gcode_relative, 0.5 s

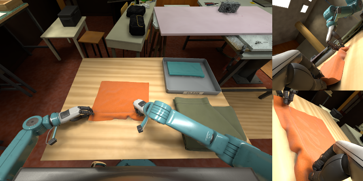R 399 -17 744, 0 0 -100, 85 53 0, 0, tips 16 37 125, 21 50 126, 5 51 126. L 391 246 750, 32 -56 -76, -39 66 -64, 0, tips 15 -39 126, 21 -53 126, 5 -49 127. Base. Head 0 55. Camera 160 0 1302, 57 0 -82, 0 -100 0

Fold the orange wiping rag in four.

T1 G91 G1 X-4.8 Y-3.0 Z-5.9 A0.0 B0.0 C0.0 S48.1
T1 M100 (thumb) -5.2 -60.7 17.7
T1 M100 (index) 2.4 51.0 12.3
T1 M100 (middle) -0.4 40.1 6.2
T2 G91 G1 X-1.3 Y2.9 Z1.6 A0.0 B0.0 C0.0 S41.2
T2 M100 (thumb) -4.3 59.2 18.3
T2 M100 (index) 2.4 -45.8 11.6
T2 M100 (middle) -0.9 -39.8 6.8
